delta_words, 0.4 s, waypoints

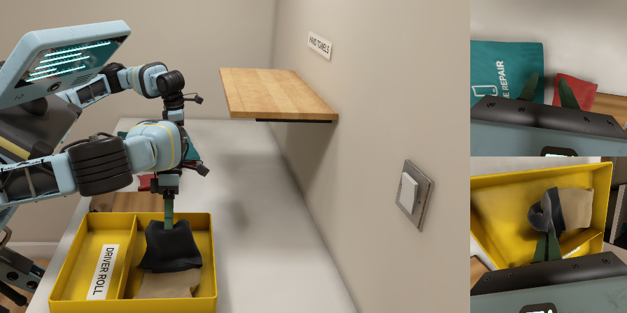R -131 576 887, 5 87 -49, 10 -49 -87, 3. L -158 549 1375, 17 99 3, 11 1 -99, 40. Base. Camera 661, 2 40 92, 100 -5 0

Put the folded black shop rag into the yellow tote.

R left 1 down 16 away 10 tipaway 0 open 1 L right 0 tipaway 0 B500500500
